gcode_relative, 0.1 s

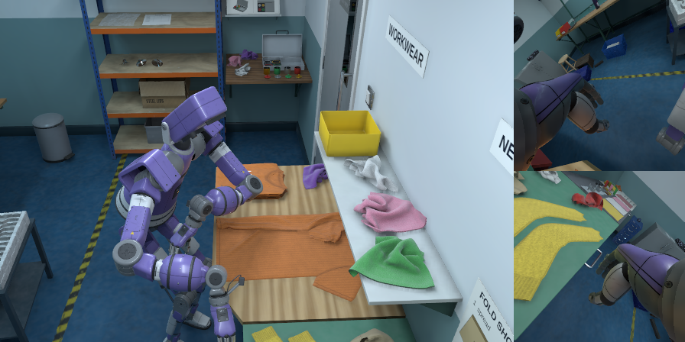R 511 -490 863, 0 0 -100, 57 -82 0, 42, tips 15 18 124, 21 76 125, 4 75 125, -13 76 121. L 166 -201 867, 0 0 -100, 42 91 0, 34, tips 15 -22 124, 21 -71 125, 4 -72 125, -13 -71 121. Base. Camera 932 -1293 2141, -31 77 -56, 92 38 1

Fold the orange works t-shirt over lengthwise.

T1 G91 G1 X0.0 Y0.0 Z0.0 A0.0 B0.0 C0.0 S42.0
T2 G91 G1 X0.0 Y0.0 Z0.0 A0.0 B0.0 C0.0 S34.3
M100 (base) 0.0 -2.2 0.8
